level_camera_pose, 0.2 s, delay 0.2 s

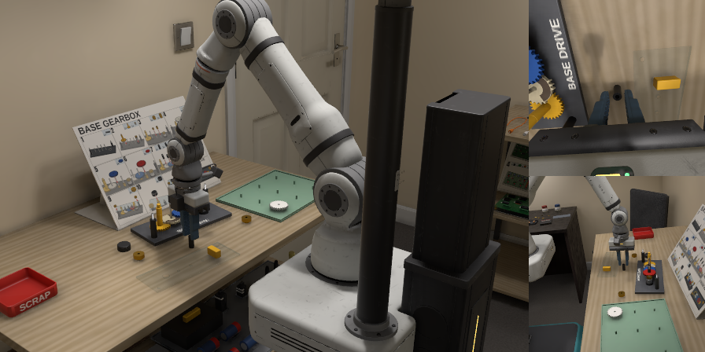R -190 709 1376, 1 100 0, 69 0 -72, 23. Base. Camera 1511, 0 37 93, 100 0 0
R453677594501600500569500428023 B500500500

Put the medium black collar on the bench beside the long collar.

R449665605501600500569499428026
